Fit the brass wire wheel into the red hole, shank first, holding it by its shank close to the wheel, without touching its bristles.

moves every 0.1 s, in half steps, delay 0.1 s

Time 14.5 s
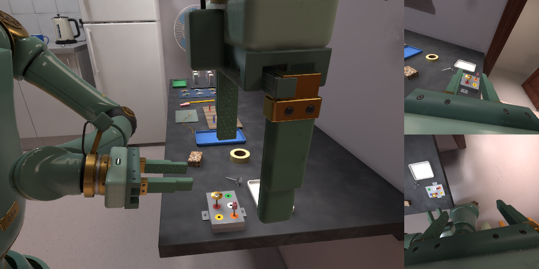C526 R514532297499600500518500402110e478491235 L499564341594520526526500404040e449564398

done
